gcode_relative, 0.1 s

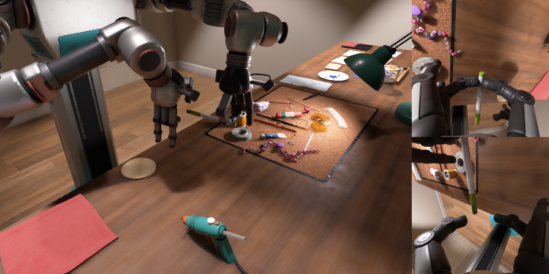R 570 -44 123, -10 57 -82, 10 -81 -57, 44, tips 0 -32 128, 23 100 132, 0 30 131, -23 100 132. L 692 -5 107, 3 -23 -97, 13 -96 23, 4, tips 0 13 128, 23 -78 145, 0 -8 130, -23 -78 145. Camera 1077 -555 475, -55 65 -52, 77 64 -2

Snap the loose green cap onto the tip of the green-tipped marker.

T1 G91 G1 X-2.4 Y-16.9 Z4.8 A0.0 B0.0 C0.0 S45.5
T1 M100 (thumb) 0.0 -1.2 1.0
T1 M100 (middle) 0.0 2.0 2.1
T2 G91 G1 X-1.2 Y5.0 Z-0.9 A2.0 B0.2 C-2.7 S0.0
